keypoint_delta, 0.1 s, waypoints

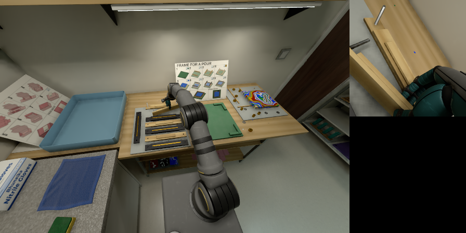R -42 608 625, 9 98 -19, -40 21 89, 15, tips 13 28 104, 17 55 105, 3 55 105. Base. Head -9 49. Camera 654, 0 75 66, 100 0 0

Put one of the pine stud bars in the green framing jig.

R510455499494504515505498489t502520492i500486496m500493497 B500500500 E500499
